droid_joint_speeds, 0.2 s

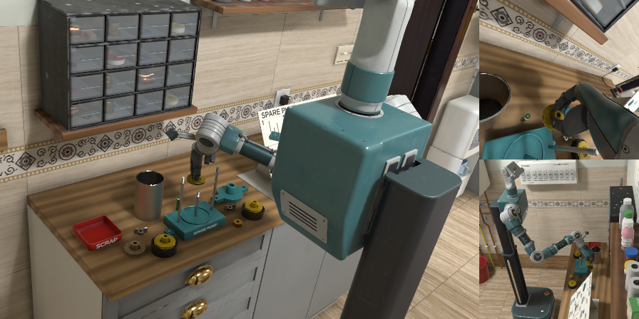R joints 33 22 -38 90 1 -90 67, 607 -156 974, 1 -1 -100, 82 -57 1, 10, tips 15 31 124, 23 55 125, 7 58 126, -10 43 56, -22 42 51. Torso joints 869. Base. Camera -349 691 1721, 60 -65 -47, -66 -73 15

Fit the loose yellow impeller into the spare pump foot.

[-0.12, 0.21, -0.03, 0.50, 0.25, 0.07, -0.40, 1.00, 0.000, -0.006, 0.003, 0.000, 0.000, 0.000, 0.000, 0.000, 0.000, 0.000, 0.000, 0.000, 0.000, 0.000, 0.000, 0.000, 0.000, 0.000, 0.00]
